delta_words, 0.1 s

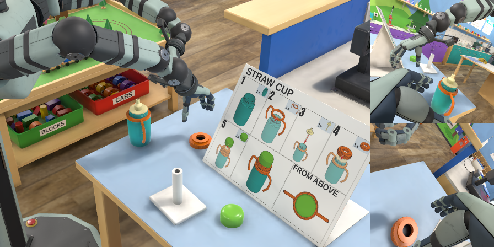R 29 790 1197, 0 100 0, 67 0 75, 77, tips 12 -6 105, 18 84 106, 3 84 106, -10 85 103. L -95 749 1348, -76 37 -53, -57 0 82, 81, tips 12 8 104, 18 -87 105, 3 -87 105, -10 -87 102. Base. Camera 902, 0 57 82, 100 0 0

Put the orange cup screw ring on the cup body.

R right 11 down 31 ccw 5 close 1t500500500i500499500m500500500 L right 0t500499501i500500500m500500500r500500500 B500500500
